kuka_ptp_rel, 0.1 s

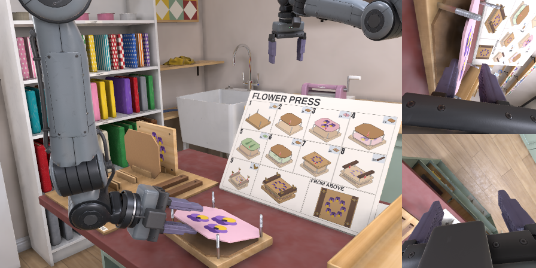R joints 43 -6 -12 68 0 -102 14, 662 -126 1200, 16 -3 -99, -2 -100 3, 94. L joints 5 65 -88 70 11 62 -66, 150 347 931, 15 -92 -36, 14 -34 93, 36. Torso joints 772. Base. Camera -509 491 1286, 94 -24 -26, -26 -96 -4

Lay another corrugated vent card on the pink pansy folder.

L: PTP_REL {A1 -0.30, A2 -0.79, A3 0.24, A4 -1.67, A5 0.14, A6 0.89, A7 0.06}
